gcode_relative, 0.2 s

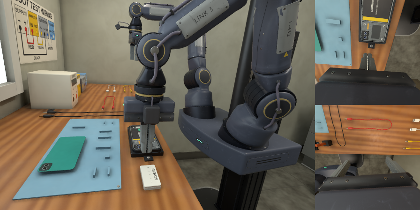R 362 -360 1070, 0 0 -100, 0 -100 0, 110. L 440 212 872, 0 0 -100, -99 10 0, 2. Camera 550 571 1085, -33 -90 -27, -94 32 7

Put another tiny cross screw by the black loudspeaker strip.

T2 G91 G1 X-1.4 Y-38.2 Z1.6 A0.0 B0.0 C0.0 S5.8
